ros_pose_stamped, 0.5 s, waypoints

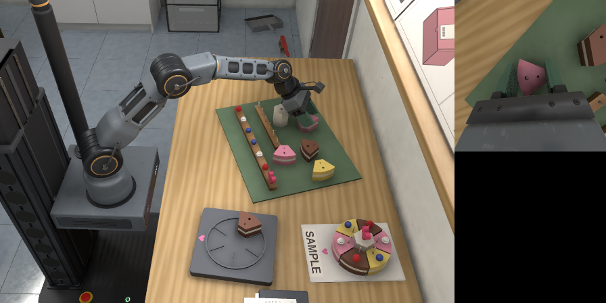R 688 198 57, 61 -20 -77, -31 -95 0, 47. Base. Camera 467 -886 1002, -3 70 -72, 100 4 0
pose: {position: {x: 0.6879, y: 0.1978, z: 0.0565}, orientation: {x: 0.929, y: -0.148, z: 0.335, w: 0.053}}
gripper: {position: 0.0466}
base: {forward: 0.0000, left: 0.0000, turn_left: 0.000}

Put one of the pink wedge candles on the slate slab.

pose: {position: {x: 0.6818, y: 0.1841, z: 0.0986}, orientation: {x: 0.927, y: -0.162, z: 0.333, w: 0.059}}
gripper: {position: 0.0416}
base: {forward: 0.0001, left: 0.0000, turn_left: 0.000}
